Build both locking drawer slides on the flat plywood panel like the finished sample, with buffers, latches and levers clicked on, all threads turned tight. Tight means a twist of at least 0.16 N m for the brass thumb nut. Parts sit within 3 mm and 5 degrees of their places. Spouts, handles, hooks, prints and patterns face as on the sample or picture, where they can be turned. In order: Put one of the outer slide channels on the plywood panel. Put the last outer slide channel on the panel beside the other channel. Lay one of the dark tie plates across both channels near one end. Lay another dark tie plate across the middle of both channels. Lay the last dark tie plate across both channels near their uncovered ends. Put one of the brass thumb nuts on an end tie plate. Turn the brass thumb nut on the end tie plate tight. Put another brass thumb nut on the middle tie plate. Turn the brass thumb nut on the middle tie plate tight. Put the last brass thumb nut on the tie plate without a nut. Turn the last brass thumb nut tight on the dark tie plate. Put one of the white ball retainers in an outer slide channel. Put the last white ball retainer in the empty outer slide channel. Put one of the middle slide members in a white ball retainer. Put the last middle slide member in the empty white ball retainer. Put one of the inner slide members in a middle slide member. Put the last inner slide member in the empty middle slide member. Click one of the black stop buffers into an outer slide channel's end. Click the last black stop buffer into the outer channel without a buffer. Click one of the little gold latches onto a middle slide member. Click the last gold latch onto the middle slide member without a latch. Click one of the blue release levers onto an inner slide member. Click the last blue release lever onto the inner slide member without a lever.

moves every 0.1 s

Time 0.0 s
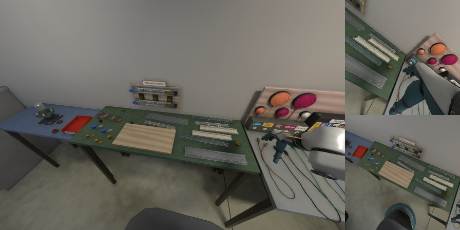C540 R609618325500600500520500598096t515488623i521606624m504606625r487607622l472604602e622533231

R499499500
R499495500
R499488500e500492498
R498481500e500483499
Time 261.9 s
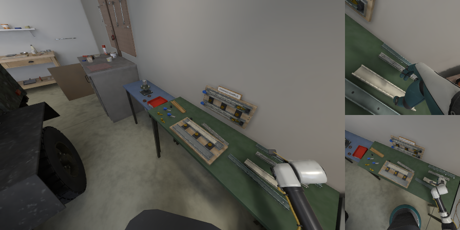C540 R635656315500600500579500561053t515512625i524581625m506581625r490540566l479539559e593625225

hold
hold
hold
hold
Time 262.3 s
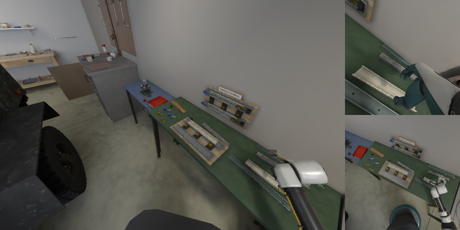C540 R635656314500600500579500561053t515512625i524581625m506581625r490540566l479539559e594625223

hold
hold
hold
R499506502
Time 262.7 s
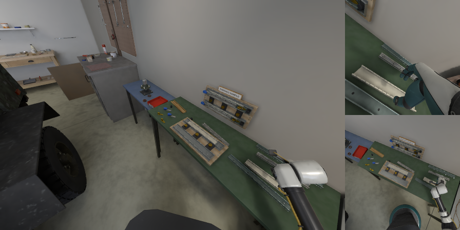C540 R635656314500600500579500561053t515512625i524581625m506581625r490540566l479539559e594625223

R499515502500499500500
R499526502
R499532501
R499532500
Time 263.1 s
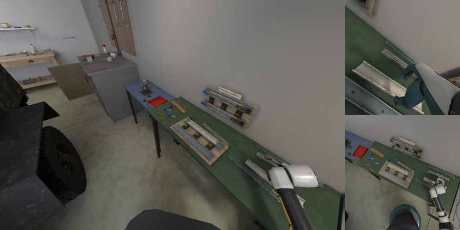C540 R635667315500600500579501561053t515512625i524581625m506581625r490540566l479539559e590628224

R499526499
R499518500
R499510500
R499504500
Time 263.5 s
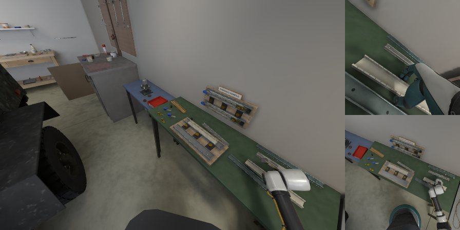C540 R635674315500600500579500562053t515512625i524581625m506581625r490540566l479539559e586630225

R499500500
hold
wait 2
Rt500506500i500495500m500495500
hold
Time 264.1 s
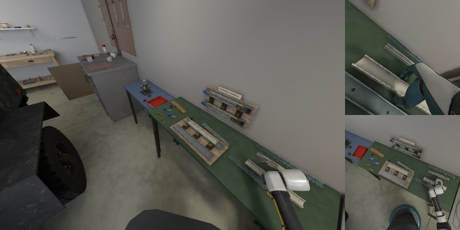C540 R635674315500600500579500561053t515512625i524581625m506581625r490540566l479539559e586631225

Rt500506500i500495500m500495500
Rt500505500i500495500m500495500
Rt500504500i500495500m500495500
Rt500501500i500495500m500495500
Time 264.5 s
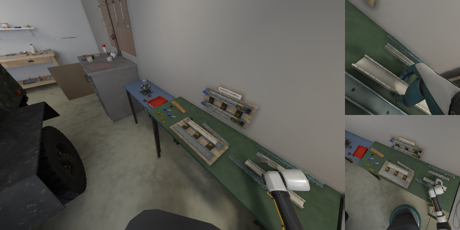C540 R635674315500600500579500561040t515519625i524574625m506574625r490540566l479539559e586631225

Rt501509498i499497499m500497499
Rt502527493i499490498m500490496r500501498l500501498
Rt504542484i498483495m499483493r500500497l501500497
Rt504543482i498479494m499479492l501501497
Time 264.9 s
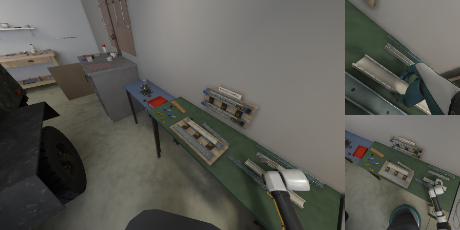C540 R635674315500600500579500561037t515521624i524573625m506573625r490540564l479539558e586631225

Rt505543482i497477493m499477491r500500497l501501497
Rr500500497
R499494500l500500498
R499486500r500500497l500500498
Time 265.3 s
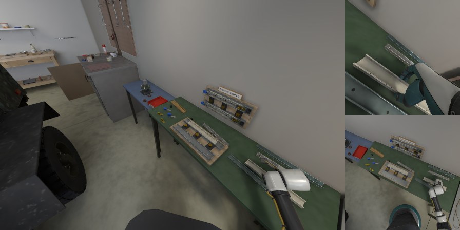C540 R635673315500600500579500561036t515522624i523573625m506573625r490540560l479540554e586630224

R499474500
R499461500r500501497l500501498
R496457502500504500500
R492463506500509500500
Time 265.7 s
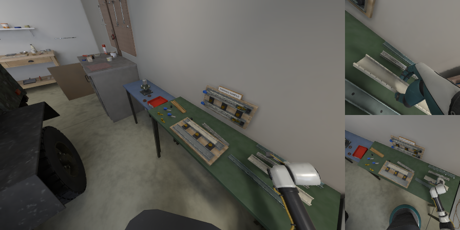C540 R635660315500600500581500559036t516522624i523573625m506573625r491541557l479541552e591627224

R486478511500516500500t504543481r499501499l500501499
R482489515500522500500
R479497517500527500500
R478498518500528500500t504542482r500501499l500500499
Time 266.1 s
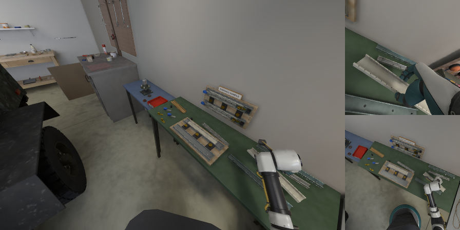C540 R629656320500600501593500537036t515522624i523573625m506573625r490542557l478542552e580632238

R478499518499527500500
R480498516499524500500
R484498512499520500500
R489498507500513499500
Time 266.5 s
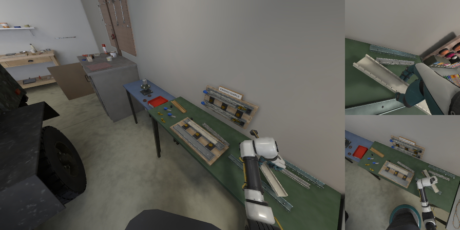C540 R622656326500600500600500502036t515522624i523573625m506573625r490542556l478542551e568633254

R494499504500507499500
R497499501
hold
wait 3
R499498499
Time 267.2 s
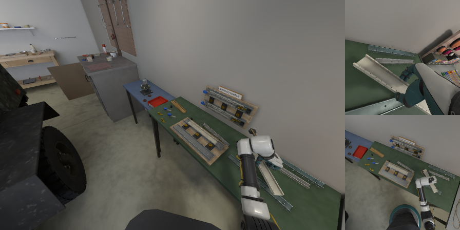C540 R621656327500600500600500498036t515522624i523573625m506573625r490542556l478542551e565632257

R499498498
Rt503542482r500501500
hold
hold
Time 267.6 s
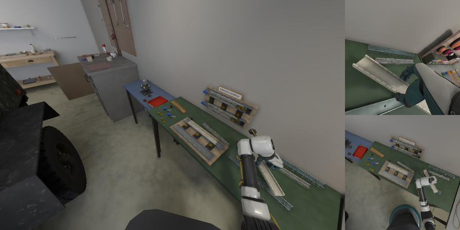C540 R621656327500600500600500498036t515522624i523573625m506573625r490543556l478542551e565632256

hold
B500500506
B500500518
B501500531
